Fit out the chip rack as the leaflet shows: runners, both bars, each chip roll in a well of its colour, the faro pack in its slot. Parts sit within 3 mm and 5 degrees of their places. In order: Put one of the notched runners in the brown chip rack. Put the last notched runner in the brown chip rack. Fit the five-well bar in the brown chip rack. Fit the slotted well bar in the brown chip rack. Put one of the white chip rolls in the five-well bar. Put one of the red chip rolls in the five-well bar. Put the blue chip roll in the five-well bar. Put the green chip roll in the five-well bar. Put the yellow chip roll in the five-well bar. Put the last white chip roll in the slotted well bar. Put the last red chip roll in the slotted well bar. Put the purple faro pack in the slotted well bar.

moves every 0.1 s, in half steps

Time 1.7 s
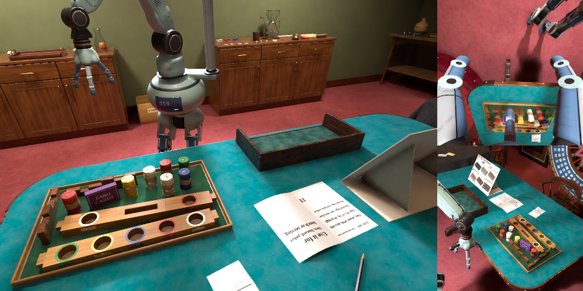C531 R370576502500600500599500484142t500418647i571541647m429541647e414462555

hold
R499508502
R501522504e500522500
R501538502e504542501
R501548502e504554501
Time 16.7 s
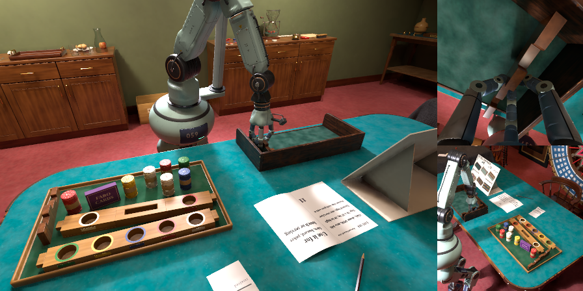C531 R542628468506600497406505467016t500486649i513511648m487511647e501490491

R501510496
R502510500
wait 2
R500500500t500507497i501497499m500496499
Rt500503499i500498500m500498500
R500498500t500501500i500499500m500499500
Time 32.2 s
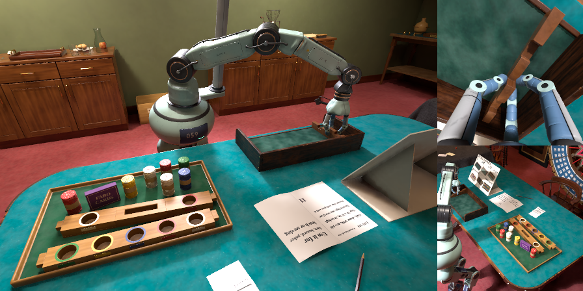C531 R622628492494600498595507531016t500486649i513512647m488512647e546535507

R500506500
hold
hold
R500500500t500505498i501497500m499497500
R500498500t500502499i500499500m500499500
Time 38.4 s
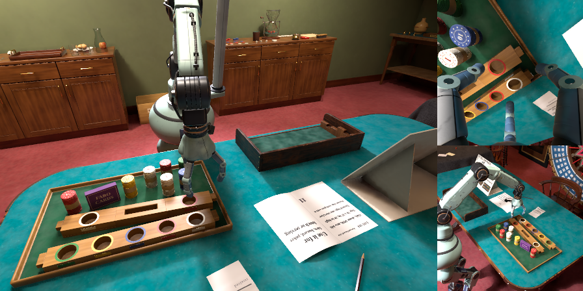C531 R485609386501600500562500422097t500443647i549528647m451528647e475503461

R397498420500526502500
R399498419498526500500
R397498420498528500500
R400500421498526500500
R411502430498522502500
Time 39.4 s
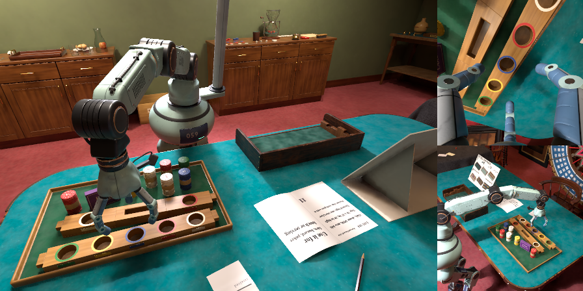C531 R445610355500600500531500405097t500443647i549528647m451528647e454538441

hold
hold
R504528497
R504558497
R502576498
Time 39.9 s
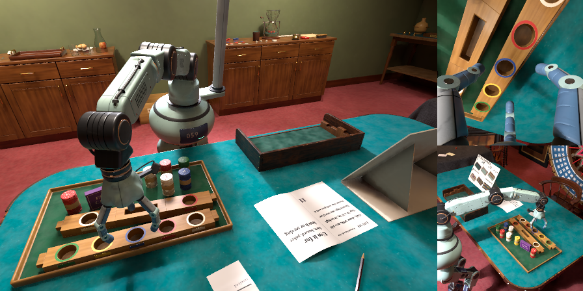C531 R446618355500600500531500405097t500443647i549528647m451528647e454540440

R500574500
R500562500
R500544500
R500522500
hold
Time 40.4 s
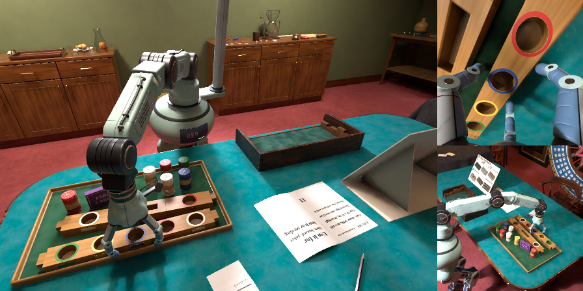C531 R446630354500600500531500405097t500443647i549528647m451528647e454547438

hold
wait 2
Rt500519500i486492500m514492500
hold
Ri487492500m513493500
Rt500512499i489493500m512494500
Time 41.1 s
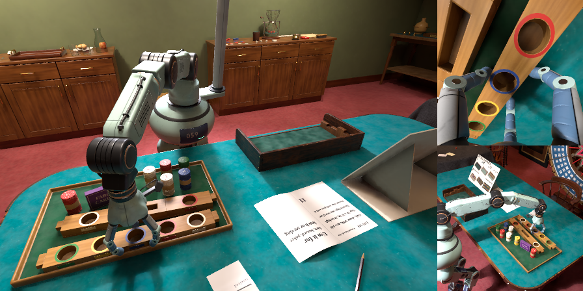C531 R446630355500600500531500405071t500456648i537523647m463523647e454547438

Rt500516496i489492499m511492499
Rt500521495i491492499
Rt500523494i495492499m503492499
Rt500524493i499492499m500492499
Rt500524493i500491500m499492500
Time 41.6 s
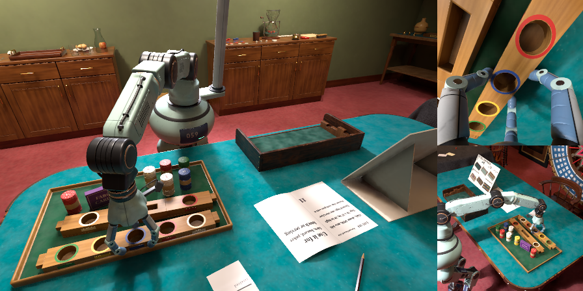C531 R446630355500600500531500405065t500459647i533524647m467524647e454547438

Rt500524493i502491500m498492500
hold
hold
R500472498
R502442498
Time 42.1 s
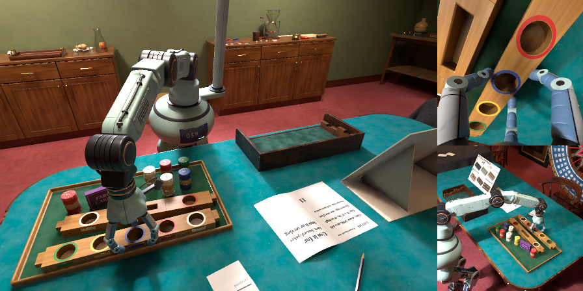C531 R446627355500600500531500405066t500460647i534525648m466525648e454546439

R507424503
R514424512
R533430527
R556442541
R579460560
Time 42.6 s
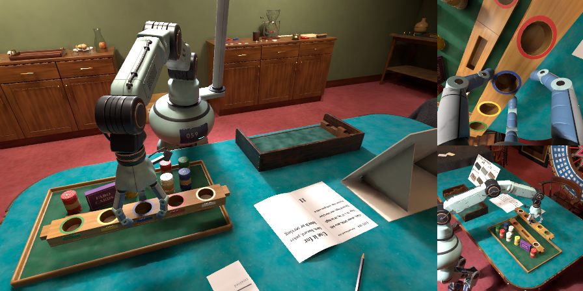C531 R455609362500600500531500405067t500462647i534526648m466526648e458527444

R598474575
R603486580
R605492582
R603496582
R605496584
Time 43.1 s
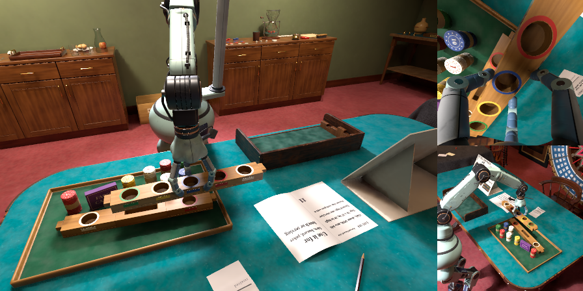C531 R483607384500600499531499405067t500462647i534526648m466526648e473505459

R605494582
R605494580
R605496582
R605496582
R605496580
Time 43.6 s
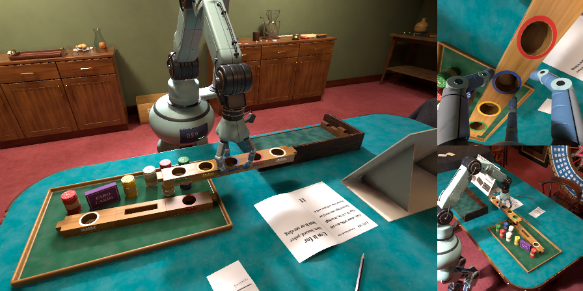C531 R511607407500600500531500405067t500462647i534526648m466526648e484495472

R605496582
R605496582
R605496580
R605496580
R605496580
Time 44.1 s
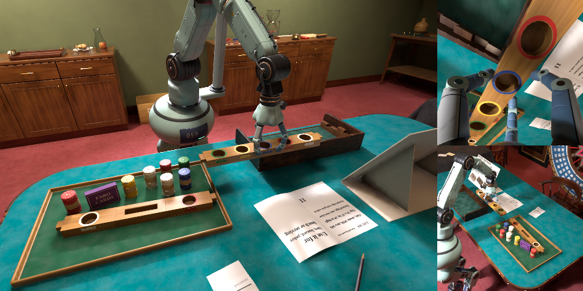C531 R537606427500600500531500405067t500462647i534526648m466526648e494492482

R605496580
R605496582
R605498582
R605498580
R605498580
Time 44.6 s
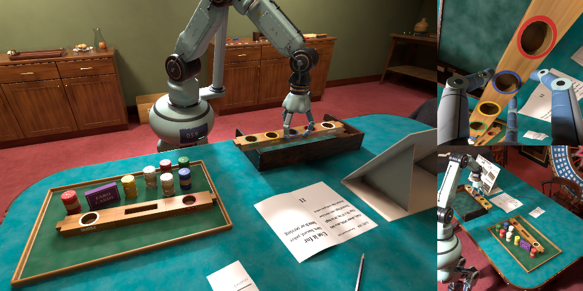C531 R568606452500600500531500405067t500462647i534526648m466526648e506494489

R602498578
R586502567
R565508552500500498500
R537514530
R518516513
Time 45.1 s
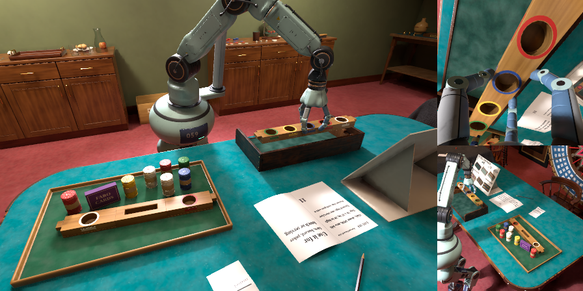C531 R586607466500600500531500405067t500462647i535526648m466526648e517500494

hold
R500500500
hold
hold
R498516502496500503500
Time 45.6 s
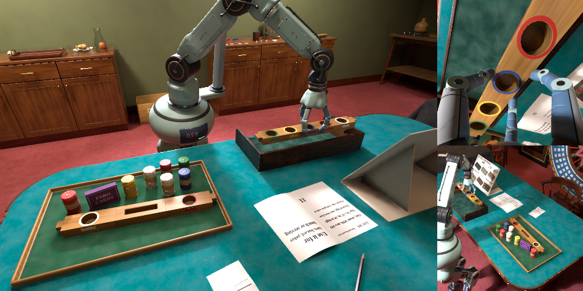C531 R586609466500600499531499405067t500462647i535526648m466526648e518500494

R497530505494498503500
R499530504494498503500
R498520502497500505500
R500514500499500504500
R502514500499500504500
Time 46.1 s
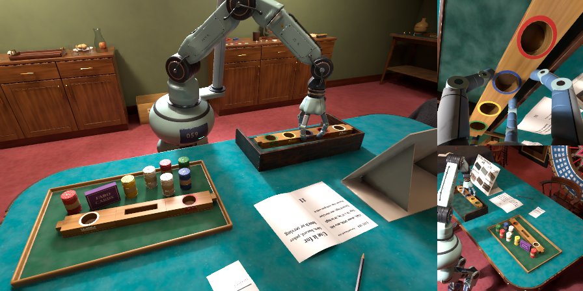C531 R586616467497600496531497405067t500462647i535526648m466526648e522504494

R505508503
R507502505
R504504501504500499500
R504508499510500498500
R504508497512500498500
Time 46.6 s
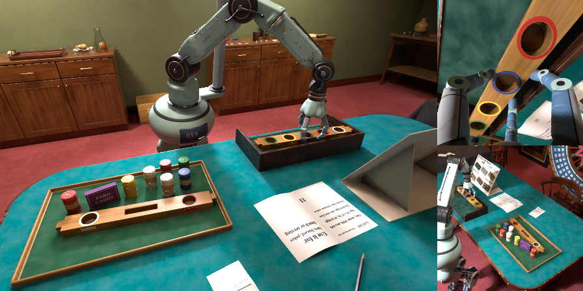C531 R587618467496600499532500405067t500462647i534527648m465527648e523506493

R504508497512500498500
R502508498516500499500
R500508498518502501500
R500506498512502502500
R500500500
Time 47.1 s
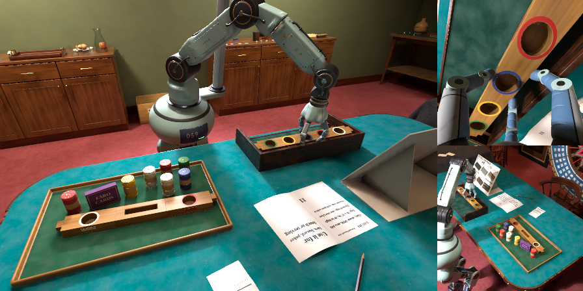C531 R587621467495599512531513406067t500462647i534527648m465527648e524510489

hold
hold
R500500500
R500504502
R500506502498498500500
R500506500
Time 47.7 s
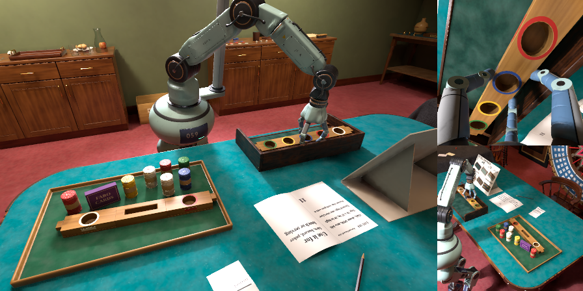C531 R587622467495599511531512406067t500462647i534527648m465527648e525510489

R501504496
R503502493498500498500
R502502498491500495500
R499504504483500495500
R497506507481500493500
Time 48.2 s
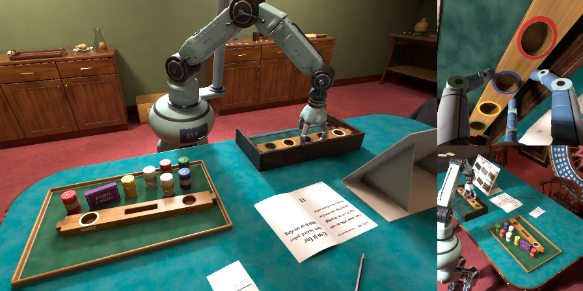C531 R587623466498600504532505405067t500462647i534527648m465527648e524509491

R499506506483500495500
R499506504489500498500
R500504502
hold
R500502500
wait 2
Rt500499500i499495500m502495500
R500500500t500499500i500498500m500498500
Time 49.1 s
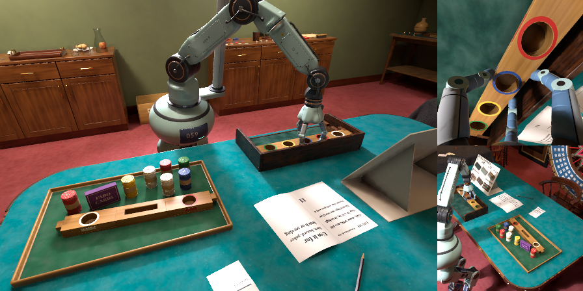C531 R587625467500600496532496405068t500462647i534527648m465527648e524507493

Rt500499500i501501500m498501500
Rt500498500i504502500m496502500
Rt500493500i507503500m493503500
Rt500481499i517505498m483505498
Rt500484499i516503498m485503498
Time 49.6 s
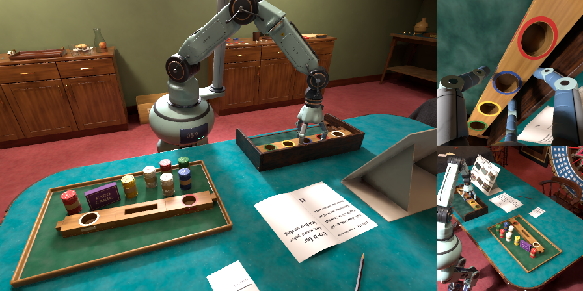C531 R587625467500600496532496405091t500448647i544531647m455530647e524507493

Rt500491500i509499499m492500499
R500496500t500500501i500497500m500497500
R500478500t500502500i497497500
R498460498
R489454494
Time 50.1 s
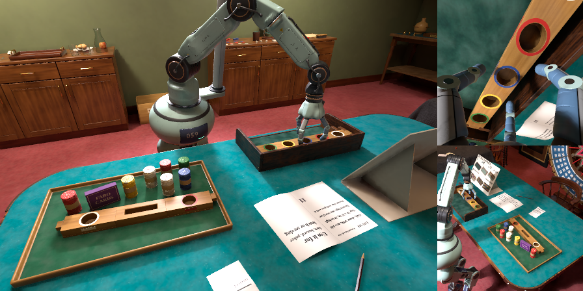C531 R586619467500600496532496405095t500445646i548528647m452528647e522505494

R475458486i500499500m501499500
R450466468i500499500
R423474452502502500500
R405482441
R396490436
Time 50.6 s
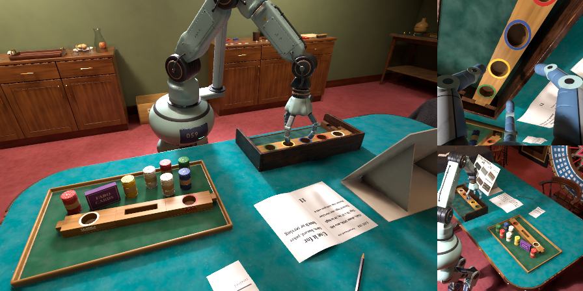C531 R571612457501600497531497405095t500445646i548528647m452528647e510496491

R394496435500502502500
R394498435
R391498433500502502500
R392498435
R393498433500502502500
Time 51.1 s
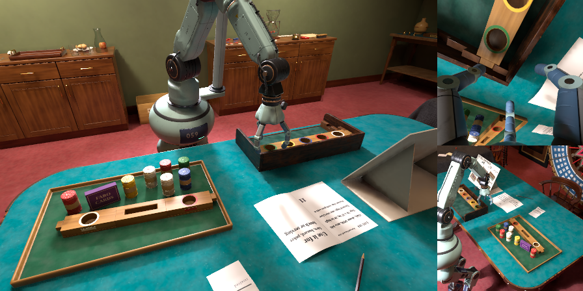C531 R539611437501600498530497405095t500445646i548528647m452528647e496490486

R394500435
R391498433500502502500
R394498435500502502500
R394498435500502502500
R392500435500502502500
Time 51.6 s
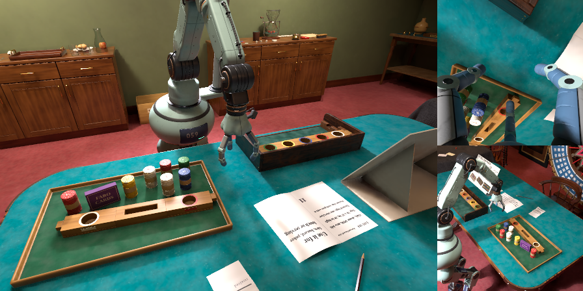C531 R509611419501600499528498404095t500445646i548528647m452528647e485490479

R394500435
R394500435500502502500
R394498435
R393498433500502500500
R394500435500502500500
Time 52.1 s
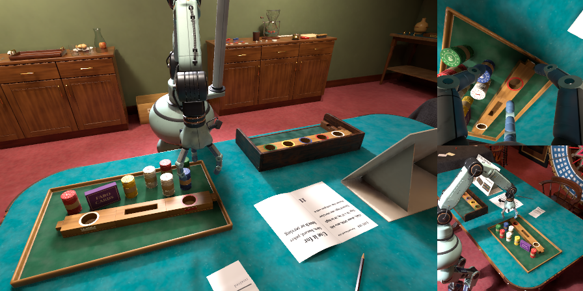C531 R480610400501600500527499404095t500445646i548528647m452528647e474494470

R394500435500502502500
R394498435500502502500
R394498435
R400500438498502502500
R407500442
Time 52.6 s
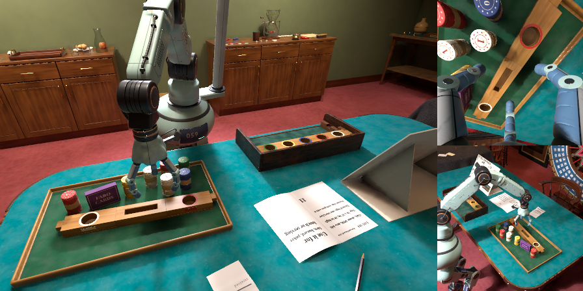C531 R454610384500600500525500403095t500445646i548528647m452528647e462504459

R428500455500502502500
R450500470
R475500486
hold
R500500500
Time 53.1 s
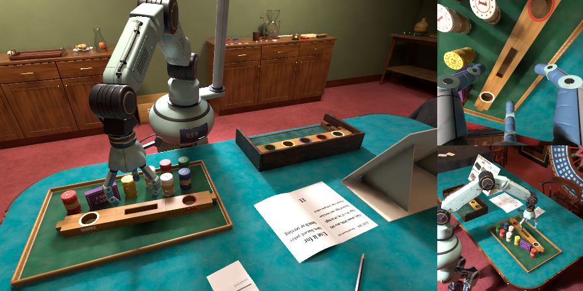C531 R443610377500600500525500403095t500445646i548528647m452528647e456510454

hold
R500504500t500498500i501501500m499500500
R502520500
R502540500
R500558500
